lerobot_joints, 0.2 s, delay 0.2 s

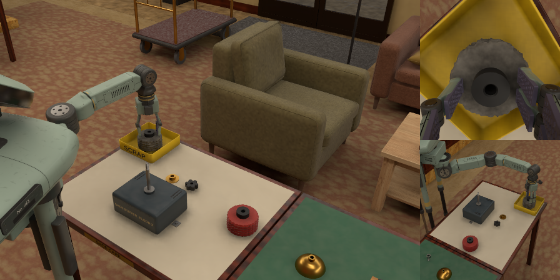R joints -26 98 89 56 84 96 -63, 888 -26 77, 0 0 -100, 54 -84 -1, 62. Torso joints 616. Base. Camera -506 -698 1047, 80 24 -55, 29 -96 1
{"j1.pos": -25.8, "j2.pos": 98.0, "j3.pos": 88.7, "j4.pos": 55.8, "j5.pos": 84.2, "j6.pos": 95.8, "j7.pos": -63.3, "grip.pos": 52, "t1.pos": 615.7, "forward.pos": 0.0, "left.pos": 0.0, "turn_left.pos": 0.0}

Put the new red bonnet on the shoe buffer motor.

{"j1.pos": -25.5, "j2.pos": 99.4, "j3.pos": 88.1, "j4.pos": 55.2, "j5.pos": 83.5, "j6.pos": 97.2, "j7.pos": -63.2, "grip.pos": 52, "t1.pos": 615.8, "forward.pos": -0.2, "left.pos": -0.1, "turn_left.pos": 0.0}
